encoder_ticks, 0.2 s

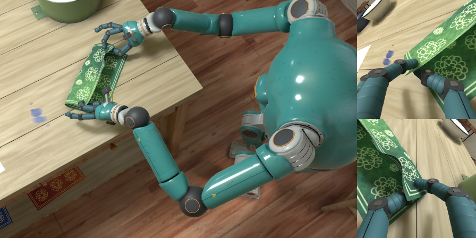R joints 69 21 -13 92 23 -67 62, 721 -48 906, 78 38 -50, 62 -58 53, 21, tips 0 -3 142, 12 4 141, -12 66 146. L joints 69 51 -30 97 32 -57 89, 727 185 902, 84 -21 -51, -49 -69 -53, 22, tips 0 3 142, 12 -5 144, -12 -66 146. Torso joints 388. Camera 390 662 2124, 2 -38 -92, -97 -22 7
2835,2283,1900,3095,2309,1288,2756,21,0,-3,142,12,4,141,-12,66,146,2838,2628,1704,3153,2410,1398,3057,22,0,3,142,12,-5,144,-12,-66,146,388

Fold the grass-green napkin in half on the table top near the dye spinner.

2798,2283,1896,3154,2294,1269,2770,6,0,1,140,12,-6,135,-12,65,146,2798,2638,1714,3212,2383,1384,3084,18,0,2,142,12,-2,142,-12,-65,147,388
